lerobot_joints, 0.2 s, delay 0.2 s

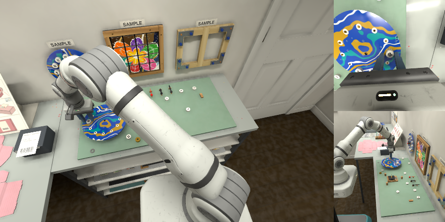R joints -48 52 79 0 49 44, 493 476 72, 0 0 -100, -6 100 0, 29. Torso joints 525. Base. Head -7 53. Camera -2 142 747, 59 -7 -80, -12 -99 0
{"j1.pos": -47.8, "j2.pos": 52.2, "j3.pos": 78.9, "j4.pos": -0.3, "j5.pos": 48.8, "j6.pos": 44.4, "grip.pos": 27, "t1.pos": 524.9, "forward.pos": 0.0, "left.pos": 0.0, "turn_left.pos": 0.0, "pan.pos": -6.8, "tilt.pos": 53.3}

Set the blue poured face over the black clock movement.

{"j1.pos": -39.0, "j2.pos": 45.5, "j3.pos": 90.3, "j4.pos": 7.0, "j5.pos": 42.8, "j6.pos": 16.0, "grip.pos": 42, "t1.pos": 524.8, "forward.pos": 0.0, "left.pos": 0.0, "turn_left.pos": 0.0, "pan.pos": -6.7, "tilt.pos": 53.2}
